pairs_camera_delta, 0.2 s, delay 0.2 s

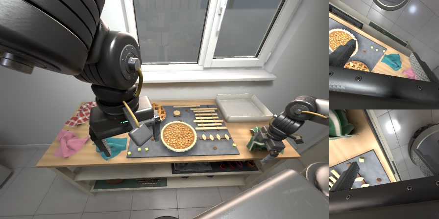R 489 205 636, 0 73 68, -15 67 -72, 110. L -80 85 312, 0 73 68, -94 24 -26, 110. Base. Head -20 43. Camera 742, 0 -74 -68

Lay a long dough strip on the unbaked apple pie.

R: position x=-2 y=-1 z=+2 rotation rx=-0.2 ry=+0.1 rz=-0.1 | L: position x=-2 y=-1 z=+2 rotation rx=-0.2 ry=+0.1 rz=-0.1 | base forward=+106 left=+5 turn_left=+5.9
